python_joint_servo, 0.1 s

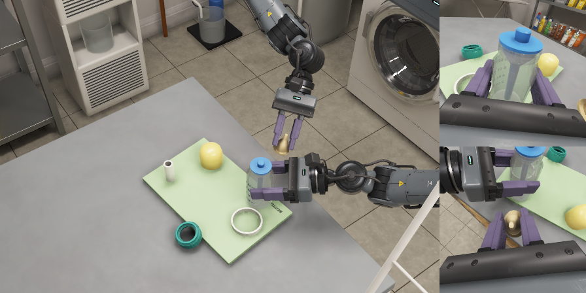R joints 55 45 -101 126 0 -55 -121, 413 -25 903, 62 43 -65, 68 -70 19, 27. L joints 54 36 -115 96 44 -16 -122, 522 18 882, 75 -64 -17, -65 -76 0, 62. Torso joints 687. Camera 1011 632 1891, -36 -56 -75, -83 56 -3
right.servo_j([0.961, 0.782, -1.765, 2.204, 0.007, -0.965, -2.104])
right.gripper.move(0.027)
left.servo_j([0.947, 0.627, -2.013, 1.678, 0.767, -0.275, -2.121])
left.gripper.move(0.062)
torso.move(0.687)

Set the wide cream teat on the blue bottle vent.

right.servo_j([0.936, 0.736, -1.636, 2.293, -0.324, -1.084, -1.832])
right.gripper.move(0.026)
left.gripper.move(0.052)
